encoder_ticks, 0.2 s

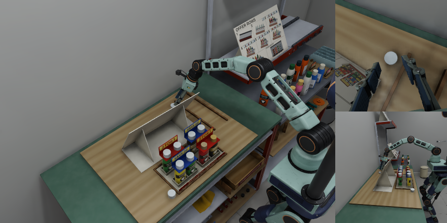R joints 7 59 15 59 8 43 -47, 779 83 83, 35 30 -89, 64 -77 -1, 53. Torso joints 375. Base. Camera -187 918 1239, 56 -44 -70, -66 -75 -6
2130,2718,2215,2719,2141,2534,1515,53,375,0,0,2048

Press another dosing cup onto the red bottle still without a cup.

2128,2720,2214,2720,2141,2526,1517,53,375,0,0,2048
